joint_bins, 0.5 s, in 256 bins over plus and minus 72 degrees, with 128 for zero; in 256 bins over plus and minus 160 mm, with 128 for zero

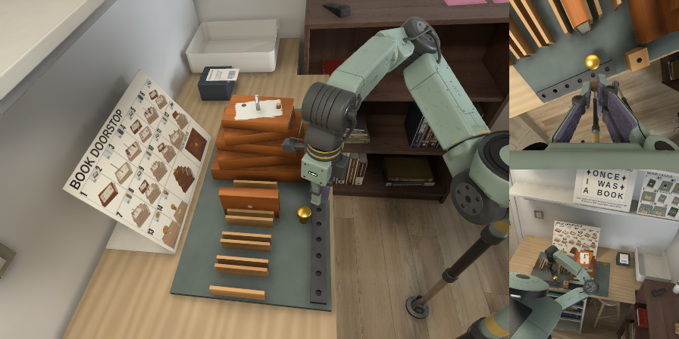R joints 49 112 -64 124 -57 97 86, 541 126 995, 1 1 -100, -6 -100 -1, 9. Torso joints 608. Base. Camera 424 522 1570, 37 -53 -76, -88 -47 -10

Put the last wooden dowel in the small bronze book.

129 134 127 95 127 143 113 0 128 128 128 128
